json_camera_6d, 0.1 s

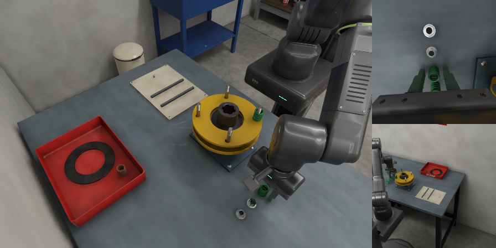R 198 168 590, 0 64 77, -64 -59 49, 39. Base. Camera 581, -1 -64 -77
{"arm": {"position": [0.198, 0.168, 0.590], "rotation": [-0.766, 0.497, -0.408, -0.643, -0.588, 0.490], "gripper": 0.039}, "base": [0.000, 0.000, 0.000]}

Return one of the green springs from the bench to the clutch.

{"arm": {"position": [0.198, 0.168, 0.589], "rotation": [-0.766, 0.497, -0.408, -0.643, -0.588, 0.490], "gripper": 0.017}, "base": [0.000, 0.000, 0.000]}
